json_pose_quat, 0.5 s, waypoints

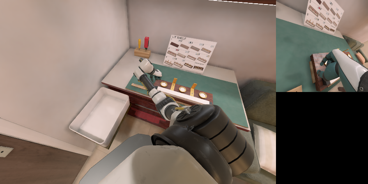R 441 -531 103, 0 0 -100, -19 -98 0, 8, tips 15 30 125, 16 63 125, 6 44 74, -10 40 66, -22 39 59. Base. Head -38 52. Camera 54 -51 711, 48 -38 -79, -61 -79 0
{"arm": {"position": [0.441, -0.531, 0.103], "rotation": [0.002, 0.995, -0.096, -0.002], "gripper": 0.008, "thumb": [0.015, 0.030, 0.125], "index": [0.016, 0.063, 0.125], "middle": [0.006, 0.044, 0.074], "ring": [-0.010, 0.040, 0.066], "little": [-0.022, 0.039, 0.059]}, "base": [0.000, 0.000, 0.000], "head": [-0.662, 0.907]}

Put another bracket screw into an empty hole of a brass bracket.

{"arm": {"position": [0.554, -0.415, 0.095], "rotation": [0.002, 0.976, 0.220, 0.001], "index": [0.015, 0.062, 0.126], "middle": [0.006, 0.044, 0.073], "ring": [-0.010, 0.040, 0.065]}, "head": [-0.660, 0.907]}
